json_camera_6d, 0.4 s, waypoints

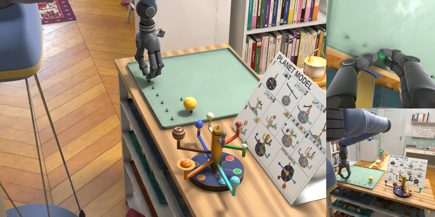R -57 -140 2107, 1 85 53, 65 40 -65, 13, tips 0 -19 177, 15 16 178, -15 18 178. Base. Camera 1047, -1 -85 -53
{"arm": {"position": [-0.057, -0.140, 2.107], "rotation": [0.759, -0.354, 0.547, 0.651, 0.398, -0.646], "gripper": 0.013, "thumb": [0.000, -0.019, 0.177], "index": [0.015, 0.016, 0.178], "middle": [-0.015, 0.018, 0.178]}, "base": [0.000, 0.000, 0.000]}

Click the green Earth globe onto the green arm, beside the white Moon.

{"arm": {"position": [-0.057, -0.141, 2.106], "rotation": [0.758, -0.352, 0.549, 0.652, 0.402, -0.643], "gripper": 0.000, "thumb": [0.000, -0.008, 0.173], "index": [0.015, 0.010, 0.176], "middle": [-0.015, 0.011, 0.176]}, "base": [0.000, 0.000, 0.000]}
